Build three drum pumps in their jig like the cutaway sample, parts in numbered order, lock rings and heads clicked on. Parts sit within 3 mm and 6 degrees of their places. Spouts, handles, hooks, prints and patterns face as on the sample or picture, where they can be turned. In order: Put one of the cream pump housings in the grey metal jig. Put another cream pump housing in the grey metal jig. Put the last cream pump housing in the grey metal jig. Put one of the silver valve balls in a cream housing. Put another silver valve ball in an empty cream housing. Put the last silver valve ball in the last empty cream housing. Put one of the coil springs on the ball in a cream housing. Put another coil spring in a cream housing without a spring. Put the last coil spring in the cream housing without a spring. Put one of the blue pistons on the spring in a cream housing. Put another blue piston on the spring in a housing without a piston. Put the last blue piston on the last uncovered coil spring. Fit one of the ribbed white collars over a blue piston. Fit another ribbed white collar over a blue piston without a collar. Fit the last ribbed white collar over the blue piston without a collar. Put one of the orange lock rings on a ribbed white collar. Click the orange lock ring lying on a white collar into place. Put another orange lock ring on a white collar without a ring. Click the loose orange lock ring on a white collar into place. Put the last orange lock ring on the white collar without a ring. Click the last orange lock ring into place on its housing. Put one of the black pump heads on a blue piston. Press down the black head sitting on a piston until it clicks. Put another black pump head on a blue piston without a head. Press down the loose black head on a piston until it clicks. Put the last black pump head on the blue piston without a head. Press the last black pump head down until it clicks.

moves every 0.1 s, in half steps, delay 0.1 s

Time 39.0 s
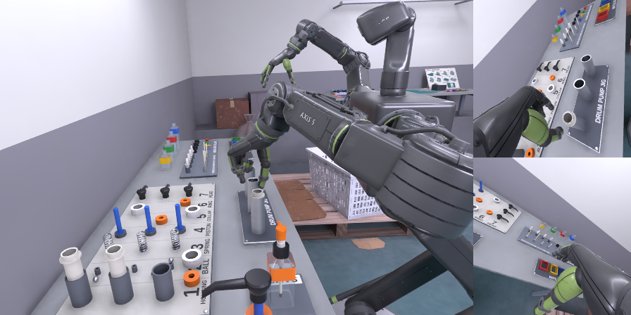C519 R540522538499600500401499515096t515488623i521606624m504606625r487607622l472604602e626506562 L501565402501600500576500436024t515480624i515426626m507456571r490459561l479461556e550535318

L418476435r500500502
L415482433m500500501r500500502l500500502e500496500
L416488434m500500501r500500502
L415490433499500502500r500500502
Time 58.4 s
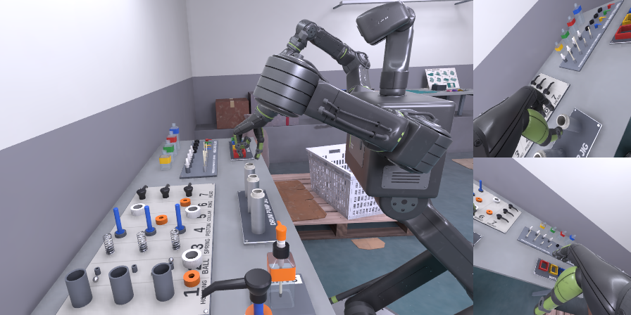C519 R539522538500600500401499515096t515488623i521606624m504606625r487607622l472604602e626506562 L506567458500600500591500459023t514479625i515427626m507456572r490460565l479461558e519511370

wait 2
Lt500503501i501495501m499501505
Lt500513502i501485502m499498521
Lt500525500i503475500m497478542
Lt501528497i506477498m499445545
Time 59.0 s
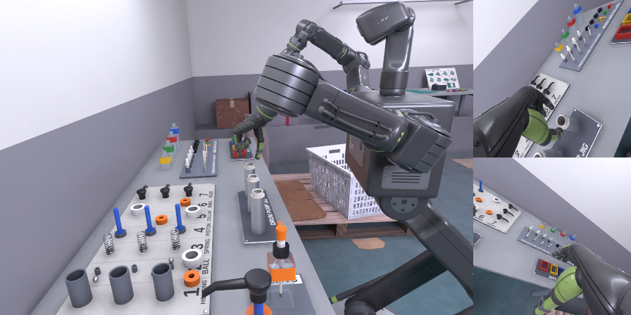C519 R539522538500600500401499515096t515488623i521606624m504606625r487607622l472604602e626506562 L506567458500600500591500459035t514487626i516417628m506457587r490460566l479461559e519511370

Lt501521497i506482497m500446530
Li506490498m503458510
Lm502481500
hold
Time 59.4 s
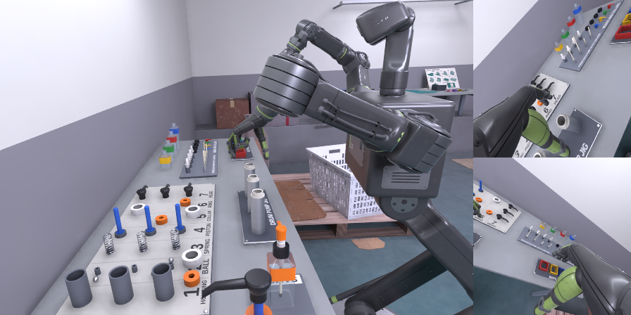C519 R539522538500600500401499515096t515488623i521606624m504606625r487607622l472604602e626506562 L506567458500600500591500459096t515511623i523395624m506399626r490460566l479461559e519511370

L499498494t500491501i500505501m500506499
L488494478500494500500t500484501i500512501m500512500
L477492458500486500500t500485501i500513501m500512500
L461500433500478500500t500488500i500511500m500512500e514502454
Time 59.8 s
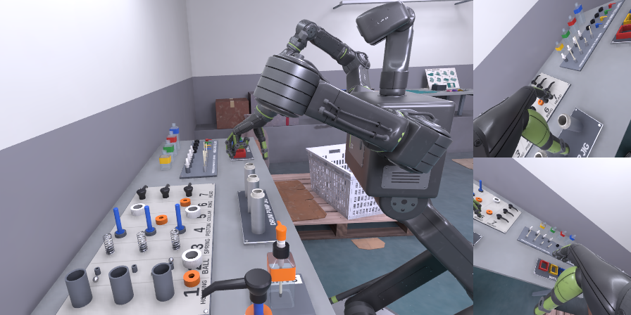C519 R539522538500600500401499515096t515488623i521606624m504606625r487607622l472604602e626506562 L504567455500600500592500462082t515500624i524403626m506403625r490460566l479461559e520511367

L450512413500472500500t500487500i500511500m500512500
L447518407500470500500t500486500i500511500m500512500
L445522406500468500500t500487500i500511500m500512500
L444526407500468500500t500490500i500511500m500512500e518522447
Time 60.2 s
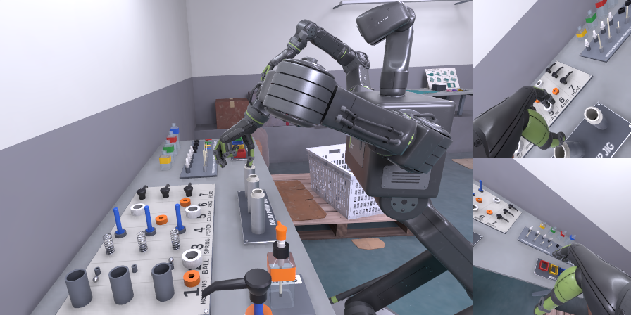C519 R539522538500600500401499515096t515488623i521606624m504606625r487607622l472604602e626506562 L493570437500600500598500482053t515485625i524417626m506417625r490460566l479461559e523515353

L446526408498468499500t500491500i500512500m500512500e520520453
L446526408498470499500t500491500i500513500m500512500e518524455
L446528408500470500500t500498499i500503499m500502499e518526459
L448530409499470502500t501482495i499510498m500509497r500500498l500500499e516524465
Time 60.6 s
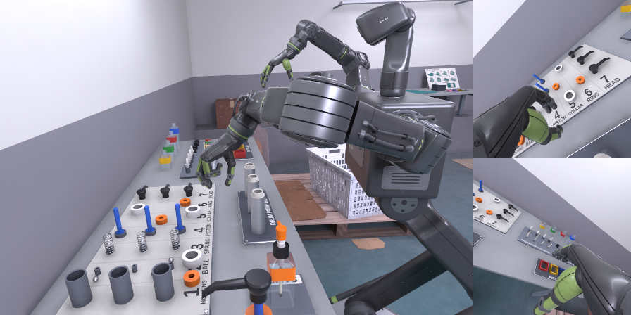C519 R539522538499600500401499515096t515488623i521606624m504606625r487607622l472604602e626506562 L480576417501600500600499506027t515474625i524432626m506432625r490460566l479461559e527520343

L448532409499470502500t500497500i500505500m500504500r500500501l500500501e516522470
L446532411500470500500i500503501m500503501r500500501
L448536409500468500500t500501501i500501500m500500501r500500501l500500501
L449538411499470502500t502479492i499511496m500510496r500500498l500500498
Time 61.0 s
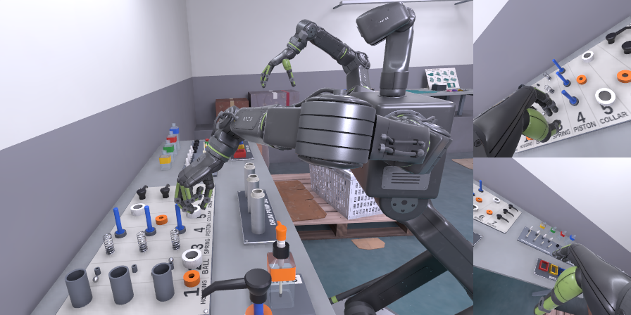C519 R539522538499600500401499515096t515488623i521606624m504606625r487607622l472604602e626506562 L468583398501600501596499529018t515469624i524436626m506436625r490460566l479461560e530526337

L452538417499472502500t500494498i500505499m500503499r500500499l500500499
L461536436500478500500t499506502i501498501m500499501r500500501
L474530456500484500500r500500501l500500501e497510501
L488516478
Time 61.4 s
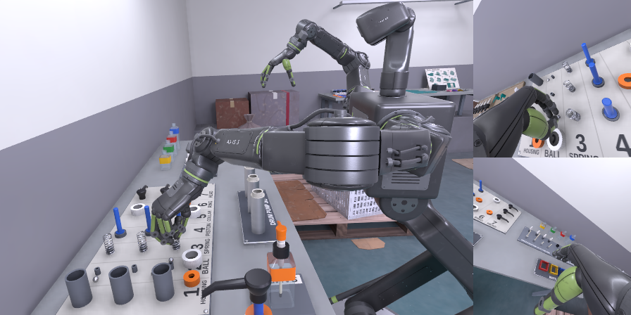C519 R539522538500600500401499515096t515488623i521606624m504606625r487607622l472604602e626506562 L458592382501600501589498546010t515464623i524440625m506439624r490460566l478461559e530530335

L497502493499498502500
hold
hold
hold
